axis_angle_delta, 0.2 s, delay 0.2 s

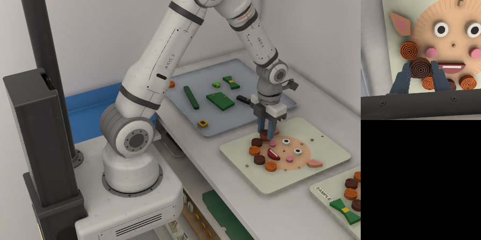R 510 19 901, 0 1 -100, 13 -99 -1, 32. Base. Camera -240 -937 1808, 35 73 -58, 89 -45 -3

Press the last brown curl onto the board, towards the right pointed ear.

position: -1.5 -10.0 -0.3; rotation: -0.05 0.03 -1.00 7.8; gripper: 0.0
base: 0.0 0.0 0.0
